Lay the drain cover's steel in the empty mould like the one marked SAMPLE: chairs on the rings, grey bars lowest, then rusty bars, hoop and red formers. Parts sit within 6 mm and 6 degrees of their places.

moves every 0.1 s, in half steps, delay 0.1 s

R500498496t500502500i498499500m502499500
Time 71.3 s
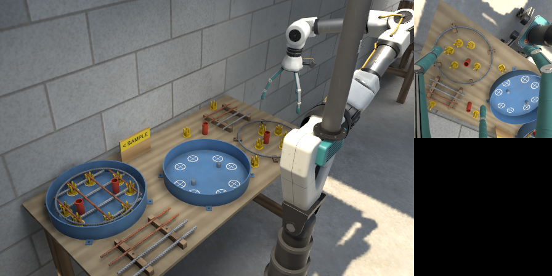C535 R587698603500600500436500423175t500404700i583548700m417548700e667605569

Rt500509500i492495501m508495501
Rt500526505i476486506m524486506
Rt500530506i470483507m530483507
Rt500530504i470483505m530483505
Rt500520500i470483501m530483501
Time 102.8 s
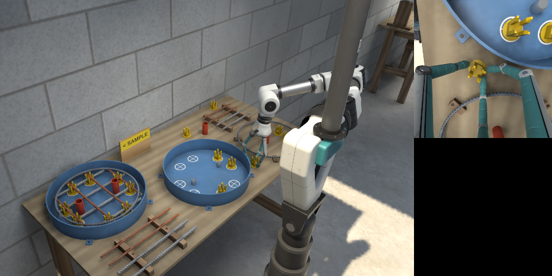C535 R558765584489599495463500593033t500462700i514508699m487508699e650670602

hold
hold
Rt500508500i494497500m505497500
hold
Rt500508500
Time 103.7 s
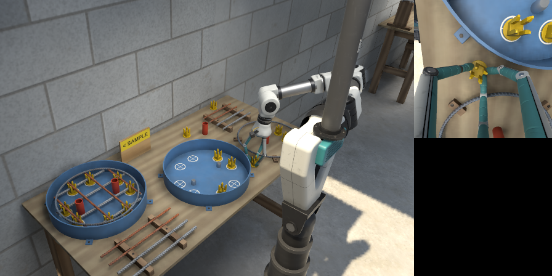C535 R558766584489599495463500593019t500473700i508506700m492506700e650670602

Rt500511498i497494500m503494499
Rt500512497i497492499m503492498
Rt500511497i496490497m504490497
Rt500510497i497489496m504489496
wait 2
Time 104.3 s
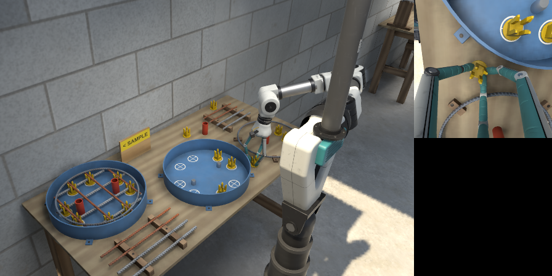C535 R558766584489599495463500593017t500472700i508504700m492504699e650670602

R498474496500502500500
R494446495
R484412495500508500500
R468394493500516500500
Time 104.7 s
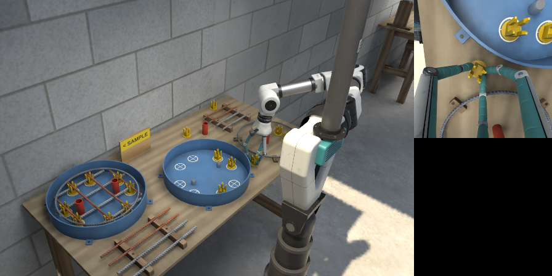C535 R557761584489599495464500593017t500472700i508504699m493504699e650668602

R447392491500526500500e460482519
R427400490500534500500e433482528
R409418486500540500500e409486534
R395436485500544498500e387498534
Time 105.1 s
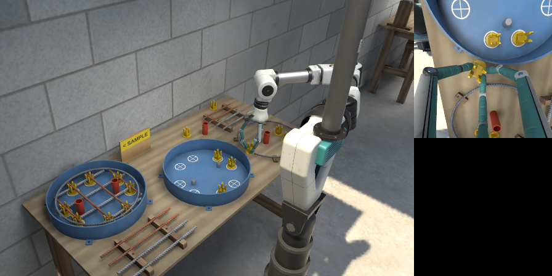C535 R549744583488599497477500597017t500472700i508504699m493504699e644666605

R385456484500544498500e379502532
R379468484500544500500
R379482482502544500500
R377490481502546500500
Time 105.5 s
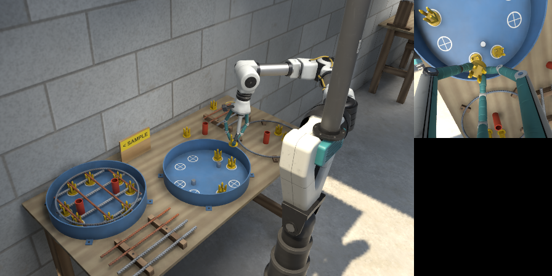C535 R530736581488599500503501600017t500472700i508504699m493504699e621666610

R377500483502546502500
R377508483502544502500
R379518484502544502500
R381528484500544502500
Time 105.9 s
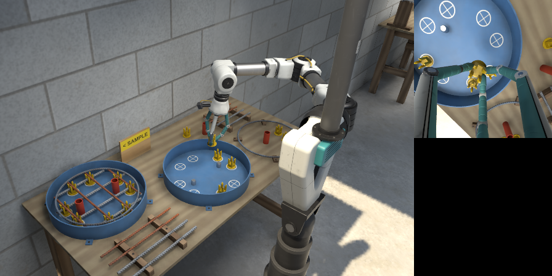C535 R508735579489599504531500595017t500472700i508503699m493504699e597667610

R389546484500544502500
R397562487502542502500
R417580489502536502500
R437592491502528502500
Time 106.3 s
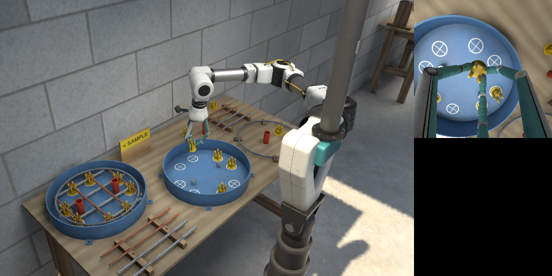C535 R488743577490599506555500584017t500472700i508503699m493504699e577671605

R462592493502518502500
R480582496502510502500
R492562497
R498544498
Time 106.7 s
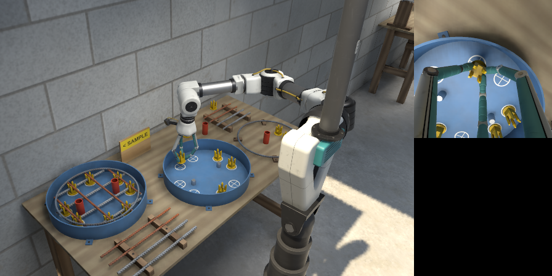C535 R479759576491599508566500575017t500472700i508503699m493504699e568678601

R500522496500500500500
R500508496
hold
hold
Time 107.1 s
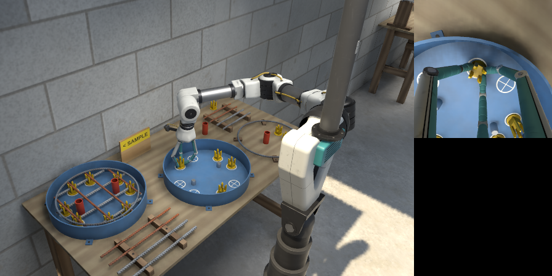C535 R479765576491599508566500575017t500472700i508504699m493504699e568681600

Rt500491500i506503500m494503500
Ri505503499m495503499
Rt500491500
Rt500492500i504503500m496503500
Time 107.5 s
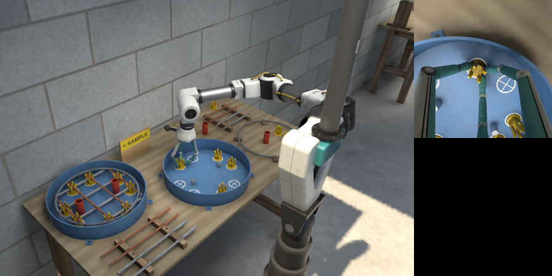C535 R479765576491599508566500575026t500466700i511505699m489505699e568681600

Rt500497500i502502501m498502501
Rt500500499i500501501m499501501
hold
Rt500502499
Rt500501500
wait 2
R500470498
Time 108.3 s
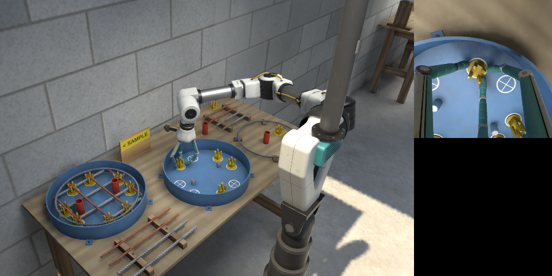C535 R479765576491599508566500575033t500462699i513508700m486508699e568681600

R502442498500502500500
R514406503500508500500
R531392509500516500500
R556392523500532500500e552446529
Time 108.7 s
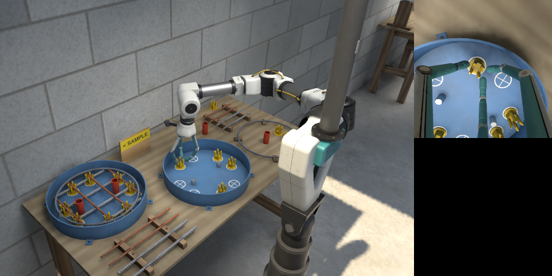C535 R480754576491599508568500573033t500462700i513508700m486508699e570675602

R581410533498548498500e571454532
R599434541496568498500
R607456541496580498500
R607472543496588498500
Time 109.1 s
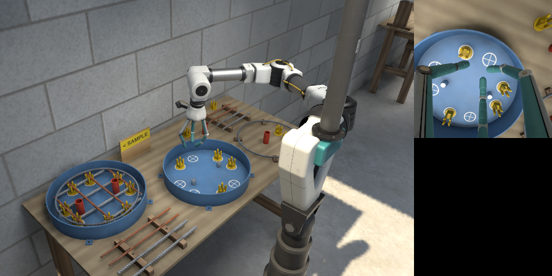C535 R492740582493599509584501554033t500462700i513508700m486508699e580669606

R607482543496590496500
R607488543496590498500
R606494545496590498500
R607496543496590500500
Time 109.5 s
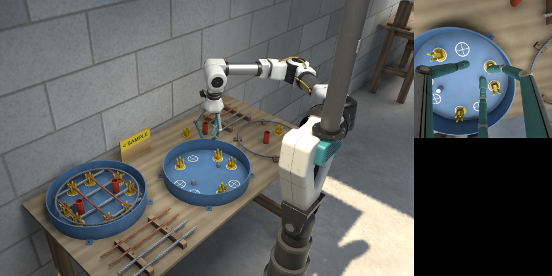C535 R511737590499600509600501503033t500462700i513508700m486508699e596668610

R607498543496590500500
R606496545498590500500
R606498545498590500500
R607498543498590500500
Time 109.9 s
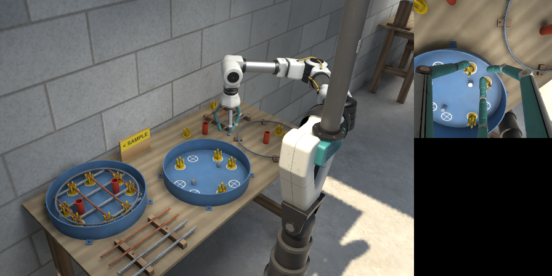C535 R530737598503600506586501450033t500462700i513508700m486508699e615668611

R607498543498590502500
R609496544498590502500
R608496545498590502500
R608496545498590502500
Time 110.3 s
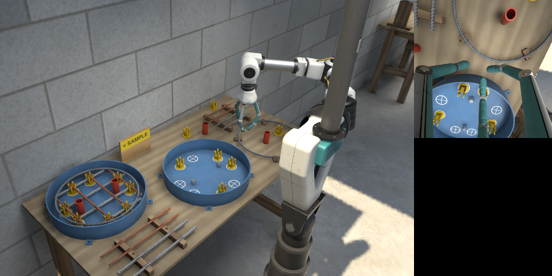C535 R549737607504600502547500412033t500462700i513508700m486508699e635667608

R609500544500588502500
R609502544500588504500
R609504544502588502500
R610508546502588502500
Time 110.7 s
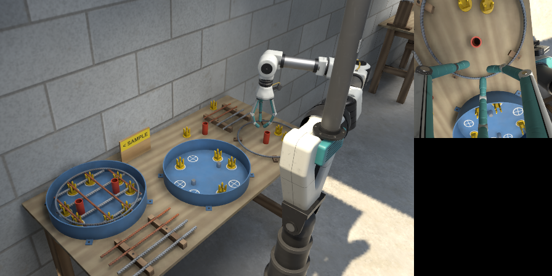C535 R571737616502600500487500401033t500462700i513508700m486508699e659663598

R612518546502584502500
R612534546502570502500
R607550541502554502500e565486449
R580566531500534500500
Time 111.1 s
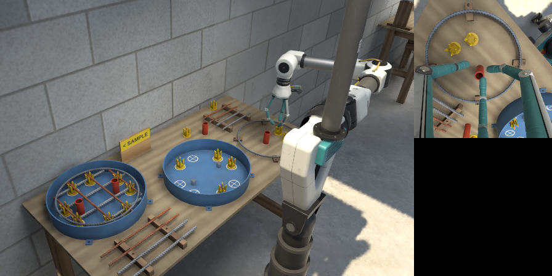C535 R591742625500600500442500418033t500462700i513508700m486508699e673659588

R549570518500518500500
R522552506
R506524501502502500500
hold
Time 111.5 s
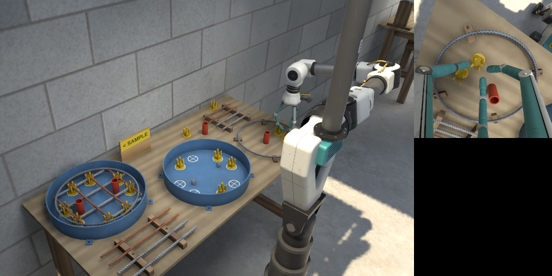C535 R599752628500600499433500425033t500462700i513508700m486508699e675659586

hold
hold
R500526496
R501554494
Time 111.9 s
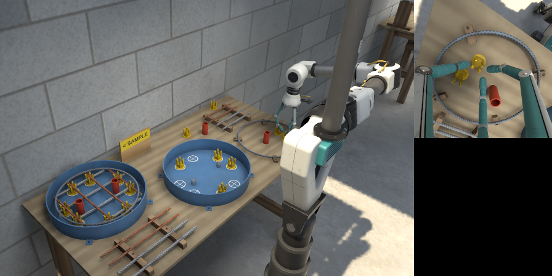C535 R599753629500600500433500426033t500462700i513508700m486508699e675659586

R501570494
R500564496
R500540498
hold
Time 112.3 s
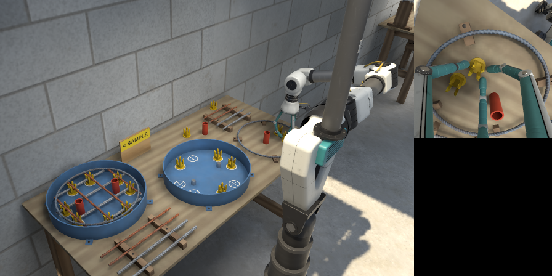C535 R599763628500600500433500426033t500462700i513508700m486508699e673660588

hold
hold
Rt500508500i494497500m506497500
hold
Rt500508500
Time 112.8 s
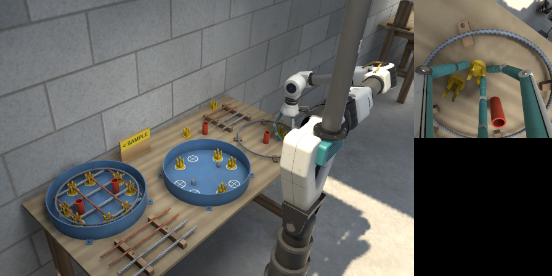C535 R600766628500600500433500426030t500464700i512507700m487507699e672660588

Rt500507500
Rt500508500
Rt500508500i499498500m501498501
Rt500510499i498496499m502496500
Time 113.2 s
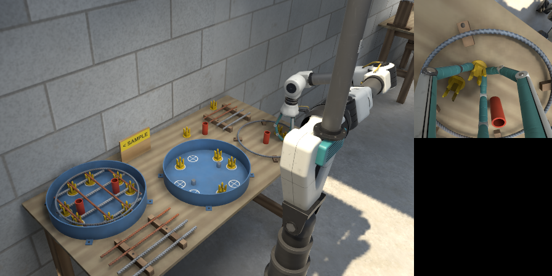C535 R599766628500600500433500426019t500472700i508506700m492506699e672660588

R500498496t500511498i498494499m502494500
Rt500512497i497492498m503492499
Rt500511497i497490497m503490498
Ri497489496m503489496
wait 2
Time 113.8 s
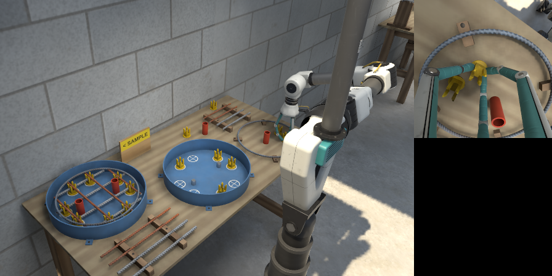C535 R599766628500600500433500426017t500473701i508505699m493505700e673660588

R498472496
R495446492
R482414476
R468402457
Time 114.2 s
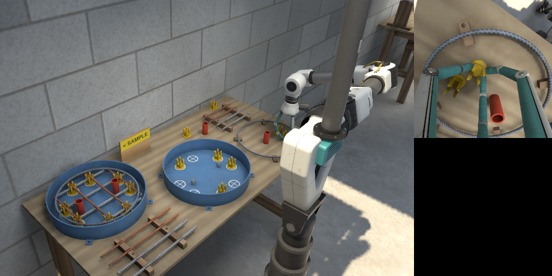C535 R599762628500600500433500426017t500472701i508504699m493504699e673660587

R447408435
R435424418
R424446407
R420462401
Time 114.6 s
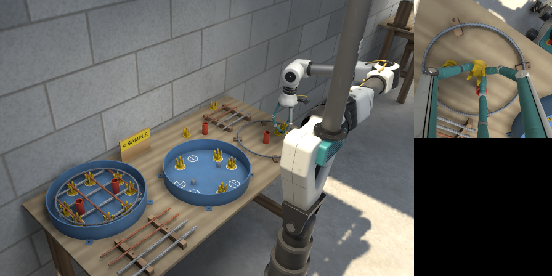C535 R592747619500600501433500426017t500472701i508504699m493504699e674659587

R418478399
R417486396
R417492396
R417496396e419522549
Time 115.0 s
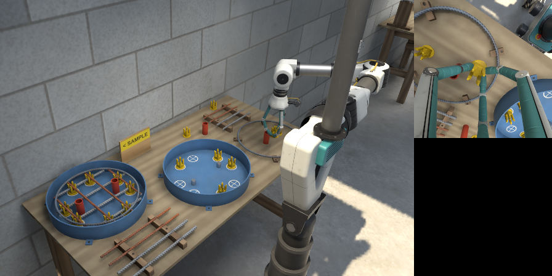C535 R577742601500600501433500426017t500472701i508504699m493504699e665662594

R417498394e407518550
R417498396e398522547
R417498396e388526545
R417500396e380526540
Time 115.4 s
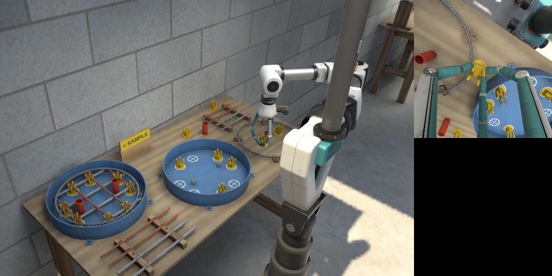C535 R562742583500600501433501426017t500472701i508504699m493504699e648666603

R419506395498500500500
R417510396
R418522399
R422534401
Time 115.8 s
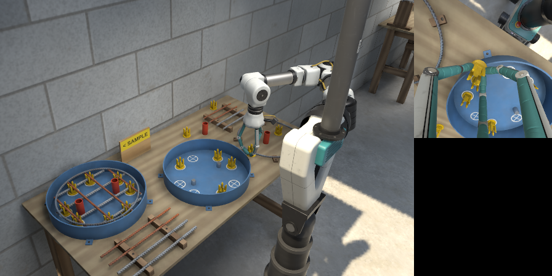C535 R548743565500600500433500426017t500472701i508504699m493504699e623671610

R430554410
R440568425
R458578446e441544485
R477576468
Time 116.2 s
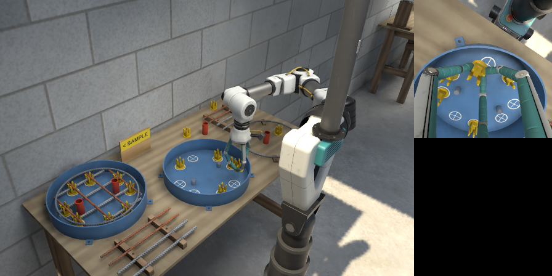C535 R535751549501600500433500426017t500472701i508504699m492504699e599679609

R491562485
R499544494
R500524498
hold
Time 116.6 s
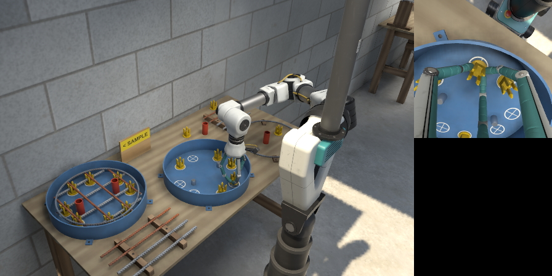C535 R532764546500600500433500426017t500472701i508504699m493504699e595686607

hold
hold
Rt500491500i505503499m495503499
hold
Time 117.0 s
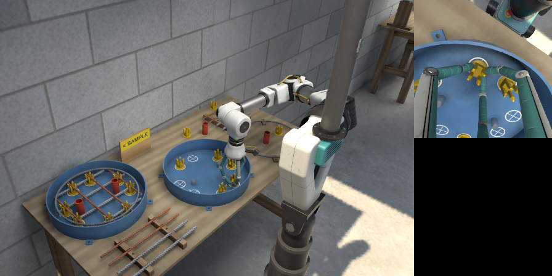C535 R532765546500600500433500426017t500472701i508504699m493504699e595686607

Rt500491500i504503499m495503499
Rt500492500i505503501m495503501
Rt500497499i502501501m498501501
Rt500500499
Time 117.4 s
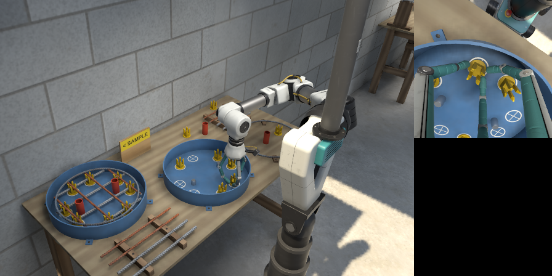C535 R532765546500600500433500426034t500460700i514508698m486507699e595686607

Ri499500501m501500501
hold
Rt500501500
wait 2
R500472498
R500444498
R504410502
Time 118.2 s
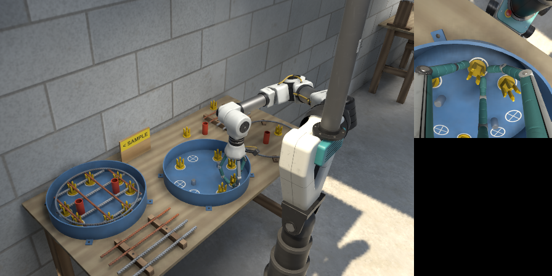C535 R532764546500600500433500426033t500462700i513508699m487508700e595686607

R509392509
R521390532
R537404555e575438516
R553438579
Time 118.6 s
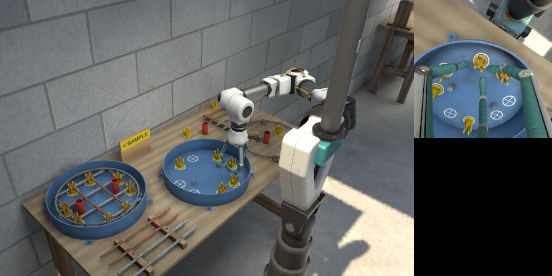C535 R533747548500600500433500426033t500462700i513508699m487508700e597678609

R564468596
R569488604
R571496609
R571498607
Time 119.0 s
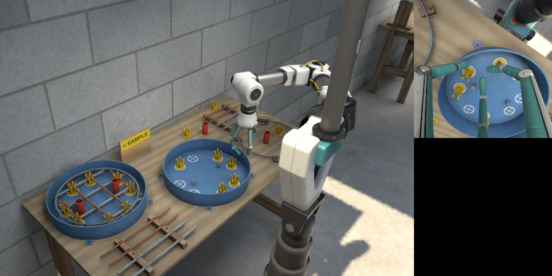C535 R543739564500600499433499426033t500462700i513508699m487508700e619671610

R569498606
R569498606
R569498606
R571498607
